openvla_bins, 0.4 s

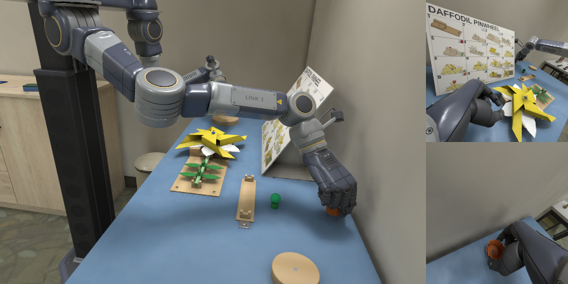R 275 145 617, 13 88 46, 43 36 -82, 20, tips 14 21 124, 15 69 126, 6 44 69, -10 41 61, -21 40 55. L 29 -125 1042, -35 84 -42, -91 -19 38, 1, tips 15 -35 125, 16 -58 125, 7 -44 74, -10 -40 66, -21 -39 59. Base. Camera 1182, 3 -92 -39

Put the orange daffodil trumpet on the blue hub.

116 72 122 128 111 121 14 128 128 128 128 128 128 128 128 128 128 128 128 128 128 128 128 128 128 128 128 128 4 128 128 128 128 128 128 128 128 128 128 128 128 128 128 128 128 128 128
